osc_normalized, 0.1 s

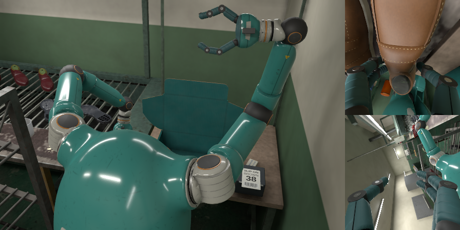R 259 -116 1500, -26 96 -6, -28 -13 -95, 61, tips 0 -40 146, 12 38 147, -12 38 147. L 393 297 818, -39 -6 -92, 43 -89 -13, 61, tips 0 39 145, 12 -39 146, -12 -38 146. Base. Camera -531 -360 1756, 77 33 -55, 40 -92 1

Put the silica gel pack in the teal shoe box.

[0.000, 0.000, 0.000, 0.000, 0.000, 0.000, 0.03, 0.000, 0.000, 0.000, 0.000, 0.000, 0.000, 0.000, 0.000, 0.000, 0.000, 0.000, 0.000, 0.000, 0.000, 0.000, 0.03, 0.000, -0.002, 0.008, 0.000, 0.000, 0.000, 0.000, 0.021, -0.002, 0.000, 0.000, 0.000]
